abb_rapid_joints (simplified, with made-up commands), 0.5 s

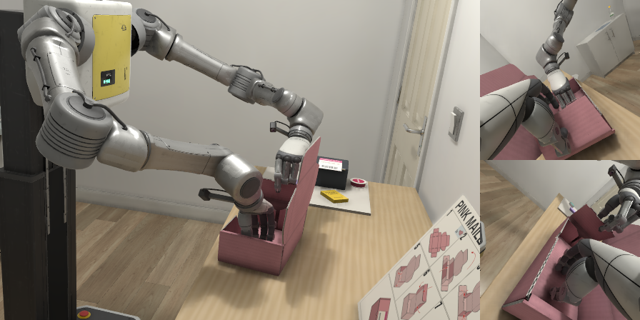R joints 47 59 -68 107 82 -38 -36, 591 -198 20, 15 1 -99, 14 99 3, 35, tips 14 26 134, 25 76 135, 7 76 135, -11 76 131. L joints 59 32 -59 89 98 -51 -42, 621 -59 116, -2 -25 -97, 7 96 -26, 27, tips 15 -21 122, 17 -81 123, 7 -47 80, -11 -43 72. Torso joints 811. Base. Camera 753 -1254 559, -19 94 -30, 97 23 9
T_ROB_R: MoveAbsJ [46.6,59.3,-68.2,106.6,81.9,-37.6,-36.3], v10, fine, tool0;
T_ROB_R: g_MoveTo 34.5;
T_ROB_R: Set_thumb [14.5,25.6,134.2];
T_ROB_R: Set_index [24.9,76.5,135.4];
T_ROB_R: Set_middle [6.7,76.1,135.3];
T_ROB_R: Set_ring [-11.4,76.3,130.9];
T_ROB_L: MoveAbsJ [59.4,31.6,-59.0,89.5,98.2,-51.4,-41.7], v10, fine, tool0;
T_ROB_L: g_MoveTo 27.1;
T_ROB_L: Set_thumb [14.8,-20.8,122.1];
T_ROB_L: Set_index [16.8,-81.2,123.0];
T_ROB_L: Set_middle [6.8,-47.1,80.4];
T_ROB_L: Set_ring [-10.7,-43.2,71.8];
Set_torso [811.3];
Set_base [0.0,0.0,0.0];

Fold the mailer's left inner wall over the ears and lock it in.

T_ROB_R: MoveAbsJ [46.2,58.5,-68.7,105.6,81.2,-37.3,-36.4], v20, fine, tool0;
T_ROB_R: g_MoveTo 44.9;
T_ROB_R: Set_thumb [14.4,22.5,134.4];
T_ROB_R: Set_index [26.7,90.4,137.1];
T_ROB_R: Set_middle [6.6,75.8,135.2];
T_ROB_L: MoveAbsJ [57.5,40.3,-54.5,91.1,106.0,-56.7,-48.9], v200, fine, tool0;
T_ROB_L: g_MoveTo 26.2;
T_ROB_L: Set_thumb [14.8,-21.2,122.3];
T_ROB_L: Set_index [16.3,-81.1,123.1];
T_ROB_L: Set_middle [7.2,-46.6,80.8];
T_ROB_L: Set_ring [-10.7,-43.2,71.9];
Set_torso [809.1];
